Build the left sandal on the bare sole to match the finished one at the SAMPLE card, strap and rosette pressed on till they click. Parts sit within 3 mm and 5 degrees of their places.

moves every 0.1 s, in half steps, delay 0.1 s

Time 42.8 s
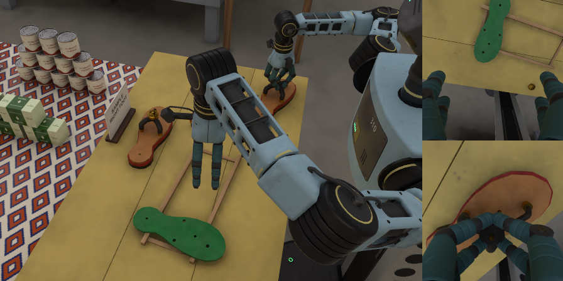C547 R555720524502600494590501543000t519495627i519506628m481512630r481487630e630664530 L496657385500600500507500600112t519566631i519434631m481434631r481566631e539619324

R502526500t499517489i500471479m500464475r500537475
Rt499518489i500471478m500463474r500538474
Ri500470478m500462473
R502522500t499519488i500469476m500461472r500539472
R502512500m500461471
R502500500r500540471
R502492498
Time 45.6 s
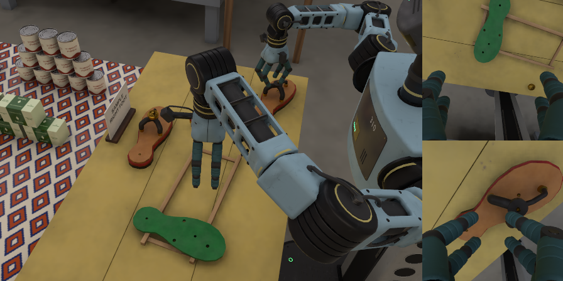C547 R546709514502600495591500542032t519476631i519523631m481524631r481476631e619661534 L496657385500600500507500600112t519566631i519434631m481434631r481566631e539619324

R438492354
R452496348500500502500 L504498498
R467500343500500502500
R479502341500500504500e357440463
R495504340e362444450
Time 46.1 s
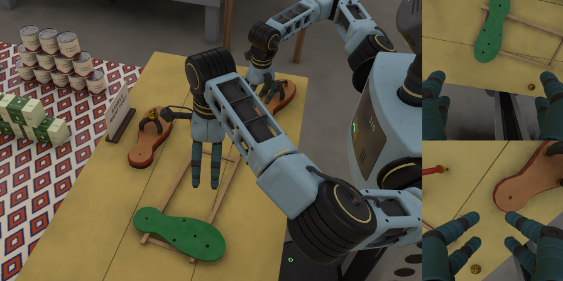C547 R533707485502600498590499543030t519477631i519523631m481523631r481477631e590648536 L496657385500600500507500600112t519566631i519434631m481434631r481566631e539619324

R509506340500500502500
R523510343500500502500
R538516345
R550526352498500502500
R558538365e396492395
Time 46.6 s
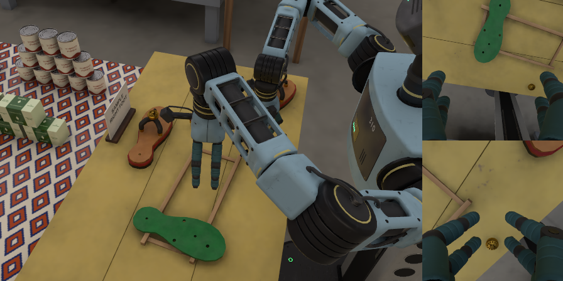C547 R534709453500600500590499543030t519477631i519523631m481523631r481477631e561638522 L496657385500600500507500600112t519566631i519434631m481434631r481566631e539619324

R557552391498500500500
R548562420
R533562450
R519556474
R509538491
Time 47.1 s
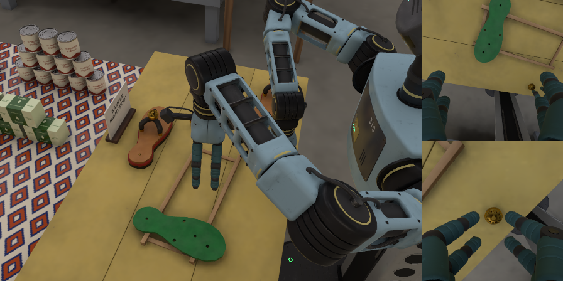C547 R544719431500600501591499542030t519477631i519523631m481523631r481477631e544639503 L496657384500600500507500600112t519566631i519434631m481434631r481566631e539619324

hold
hold
R502500500
hold
hold
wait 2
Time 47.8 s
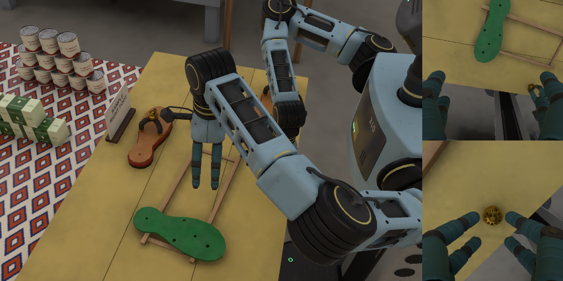C547 R545724430500600500591500543030t519477631i519523631m481523631r481477631e542642502 L496657385500600500507500600112t519566631i519434631m481434631r481566631e539619324

R502500502
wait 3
R500516502
R500534502502500500500
R500544502
R502546502
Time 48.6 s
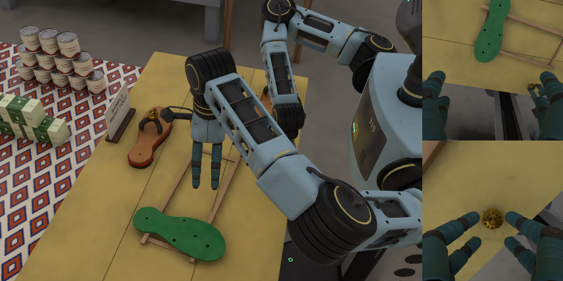C547 R545727431500600500591500543030t519477631i519523631m481523631r481477631e542643502 L496657385500600500507500600112t519566631i519434631m481434631r481566631e539619324

R502536500
R504528500
R502516500
hold
hold
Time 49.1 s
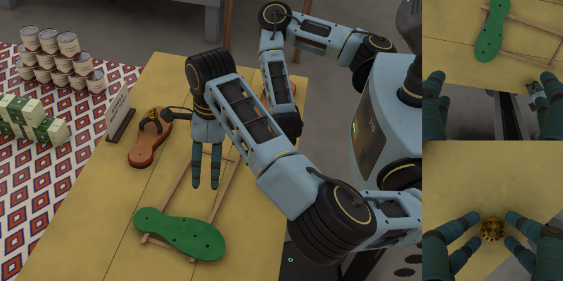C547 R545734431501600501591499542030t519477631i519523631m481523631r481477631e541647500 L496657385500600500507500600112t519566631i519434631m481434631r481566631e539619324

hold
Rt500505500i500495500m500496500r500505500
hold
Rt500505500i500495500m500496500
Rt500505500i500495500m500496500r500505500
Rt500505500i500495500m500496500r500505500
Rt500505500i500495500m500496500r500505500
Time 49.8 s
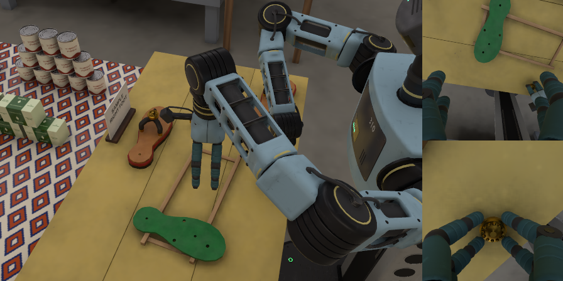C547 R545734431500600501591500543020t519482631i519518631m481519631r481482631e541648500 L496657385500600500507500600112t519566631i519434631m481434631r481566631e539619324

Rt500505500i500499500m500496500r500499500
Rt500505498i500491497m500492498r500509497
Rt500516492i500474487m500475488r500526487
Rt500525484i500461473m500462475r500539474
R502498500t499526484i500461471m500460471r500541471
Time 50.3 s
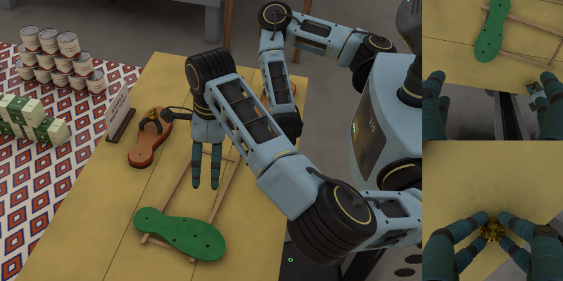C547 R545734431500600500591499543008t519489630i519512630m481515631r481485631e541648500 L496657385500600500507500600112t519566631i519434631m481434631r481566631e539619324

R502492500i500466474m500465474r500536474
R502478502
R502456504e509472509
R503440508e514462517
R503440512
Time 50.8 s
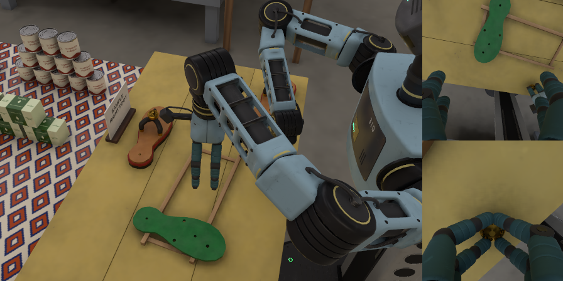C547 R545731431500600500591499543000t520495627i519507628m481510629r481490629e541646501 L496657385500600500507500600112t519566631i519434631m481434631r481566631e539619324

R503450514
R503470510
hold
hold
hold
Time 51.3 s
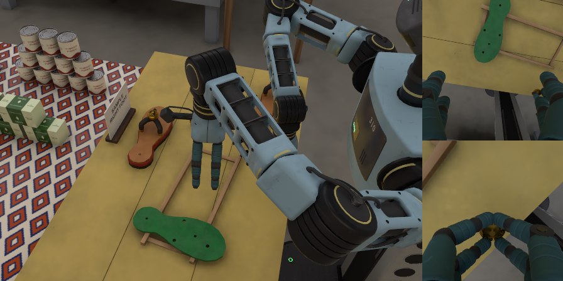C547 R545722433500600500590500543000t520495627i519507628m481510629r481490629e544640504 L496657385500600500507500600112t519566631i519434631m481434631r481566631e539619324

hold
R495478511
R485458526500498500500
R468444556
R457446587500494500500
R450454616500492500500
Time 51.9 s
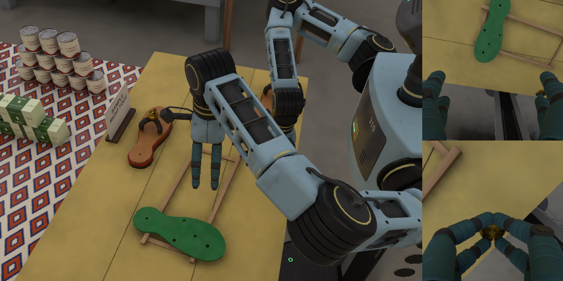C547 R543716436500600500590500543000t520495627i519507628m481510629r481490629e548638509 L496657384500600500507500600112t519566631i519434631m481434631r481566631e539619324

R452464636500490500500
R463472647500488500500
R474478654500488498500
R491480656500486498500
R503484657502486498500
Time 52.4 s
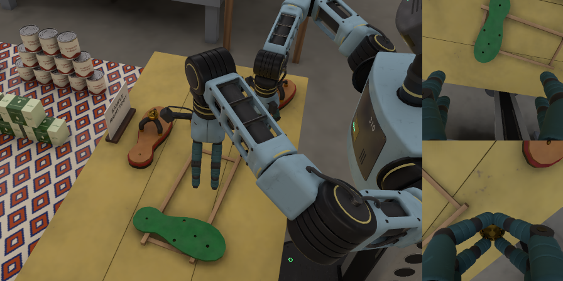C547 R533709463501600499587500549000t520495627i519507628m481510629r481490629e571641529 L496657385500600500507500600112t519566631i519434631m481434631r481566631e539619324

R521488655502486498500
R533490653502486500500
R548492650502488498500
R560494646502488498500e632566494
R575498639502490498500
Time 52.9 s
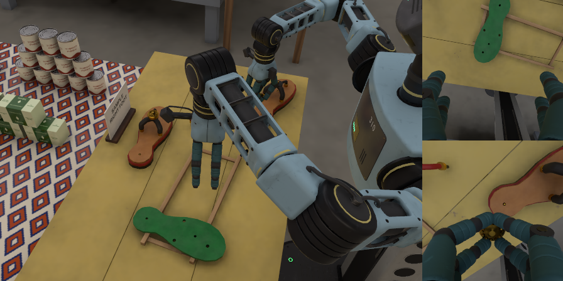C547 R536706495501600497582501558000t520495627i519507628m481510629r481490629e601652537 L496657385500600500507500600112t519566631i519434631m481434631r481566631e539619324

R582504626502490498500
R584512606502492498500
R575520584504494498500
R552530555504496498500e560506477
R531536529e531498487
